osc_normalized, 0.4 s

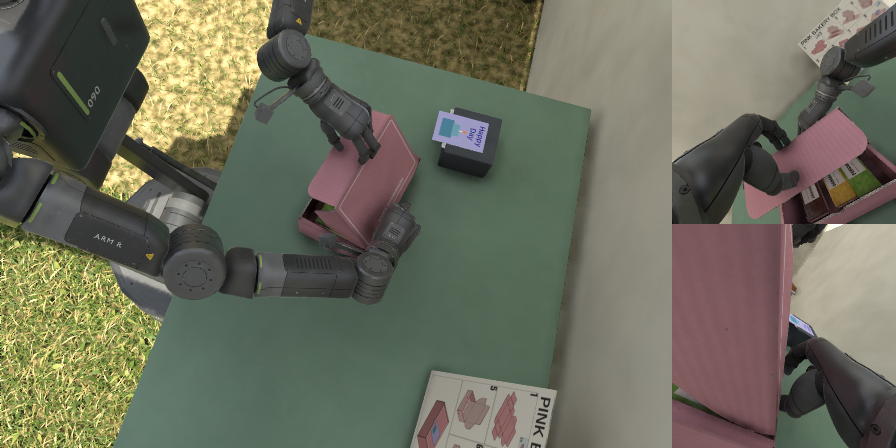R 578 22 59, 2 33 -94, 23 92 32, 32, tips 15 22 124, 22 67 125, 7 71 125, -10 41 66, -22 39 59. L 465 85 217, 26 -7 -96, -93 25 -27, 40, tips 15 -18 124, 23 -72 125, 6 -73 125, -10 -40 66, -22 -39 60. Base. Camera 544 -383 1153, -7 32 -94, 96 29 3

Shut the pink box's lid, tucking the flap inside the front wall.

[-0.004, -0.003, 0.002, 0.000, 0.000, 0.000, 0.24, 0.000, 0.000, 0.000, 0.014, 0.016, -0.002, 0.000, 0.000, 0.000, 0.000, 0.000, 0.000, 0.000, 0.000, 0.000, 0.003, -0.003, -0.003, -0.001, -0.012, 0.016, 0.12, 0.001, -0.018, -0.003, 0.000, 0.031, 0.006, 0.001, 0.023, 0.001, 0.000, 0.000, 0.000, 0.000, 0.000, 0.000, 0.000, 0.000, 0.000]
